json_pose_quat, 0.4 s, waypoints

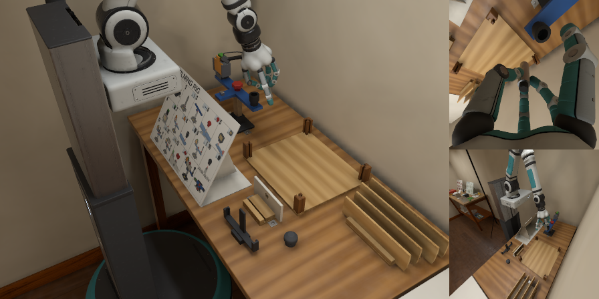R 472 -53 276, 31 -4 -95, 94 -10 31, 16, tips 0 -14 146, 89 -29 145, 9 13 146, -10 14 147, -89 -29 145. Base. Camera -225 -1072 1024, 36 68 -64, 87 -49 -4
{"arm": {"position": [0.472, -0.053, 0.276], "rotation": [0.120, 0.735, 0.660, 0.103], "gripper": 0.016, "thumb": [0.000, -0.014, 0.146], "index": [0.089, -0.029, 0.145], "middle": [0.009, 0.013, 0.146], "ring": [-0.010, 0.014, 0.147], "little": [-0.089, -0.029, 0.145]}, "base": [0.000, 0.000, 0.000]}

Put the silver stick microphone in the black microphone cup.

{"arm": {"position": [0.477, 0.013, 0.275], "rotation": [0.025, 0.695, 0.719, 0.024], "gripper": 0.002, "thumb": [0.000, 0.011, 0.128], "middle": [-0.005, -0.006, 0.131], "ring": [0.005, -0.007, 0.131]}}
